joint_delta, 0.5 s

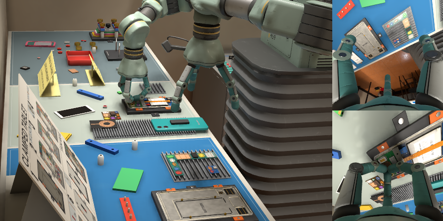R joints 77 42 -91 103 -132 99 90, 485 -209 24, 0 0 -100, -52 86 0, 2, tips 0 -10 131, 8 5 131, -8 4 131. L joints 113 55 -102 121 -110 109 -61, 410 262 221, 0 0 -100, 0 -100 0, 142, tips 0 82 147, 71 -41 147, -71 -41 147. Torso joints 365. Base. Camera 786 1410 696, -23 -89 -39, -97 22 6

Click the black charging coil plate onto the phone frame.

R571510513529535565481515t500494502i506504502m493504502 L500501500501500500501500 B500500500
